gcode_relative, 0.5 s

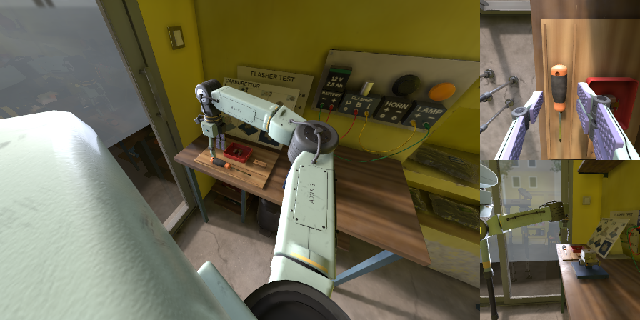R 537 497 901, 0 -1 -100, 96 28 0, 50. Base. Camera 216 56 1351, 52 50 -69, 69 -73 0

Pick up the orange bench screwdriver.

G91 G1 X0.3 Y0.2 Z-10.6
